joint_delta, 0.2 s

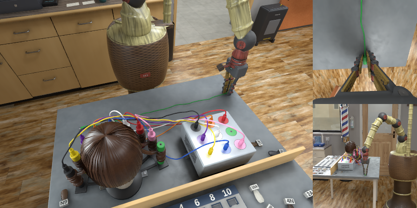R joints -41 32 27 93 3 26 -54, 457 384 22, 0 3 -100, -100 -5 0, 12. Torso joints 232. Base. Camera 1037 -115 674, -66 14 -74, 23 97 -2

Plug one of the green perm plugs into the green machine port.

R500489497505499510496488 B500500500
